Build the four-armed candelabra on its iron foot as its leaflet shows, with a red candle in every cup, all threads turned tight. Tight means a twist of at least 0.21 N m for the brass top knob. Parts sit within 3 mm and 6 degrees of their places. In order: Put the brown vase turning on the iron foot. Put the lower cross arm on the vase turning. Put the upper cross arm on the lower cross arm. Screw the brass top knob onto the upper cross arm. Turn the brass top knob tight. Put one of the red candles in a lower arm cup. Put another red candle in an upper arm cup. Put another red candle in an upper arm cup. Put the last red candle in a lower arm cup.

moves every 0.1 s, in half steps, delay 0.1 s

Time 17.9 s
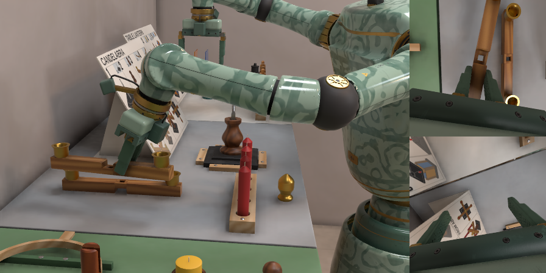C516 R503558639500600500598500479110e556517688 L468581483462592513537502593024e559545463

L580430553496552490500
L584442560497552491500
L585450567499552493500
L587458575501552493500
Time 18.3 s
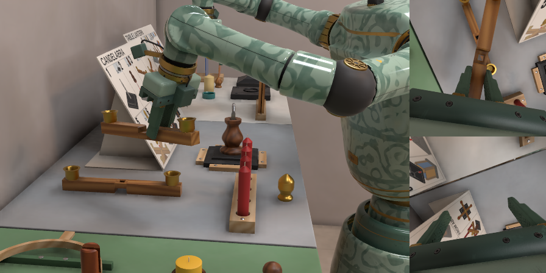C516 R503558639500600500598500479110e556517688 L484568494474594521567502574024e563537457

L584464580503552494500
L580470584504552496500
L578474589506552497500e493502507
L574478593508552500500
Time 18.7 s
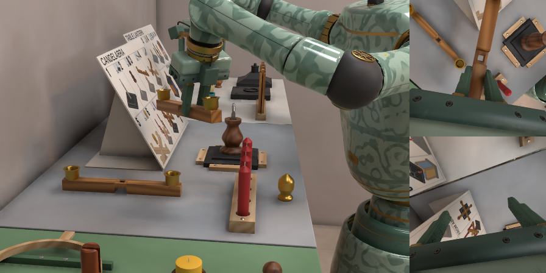C516 R503558639500600500598500479110e556517688 L501561511486594530590499544024e565533454

L570482597510552499500
L565488601511552500500
L560494604513550502500
L551502601511542503500
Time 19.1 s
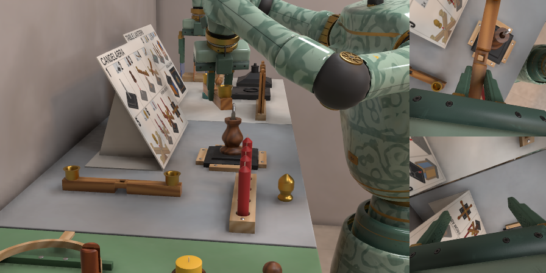C516 R503558639500600500598500479110e556517688 L515558531498592538600498509024e561535459

L543510595508532503500
L529520572507520501500
L516524545
L505516520503502500500
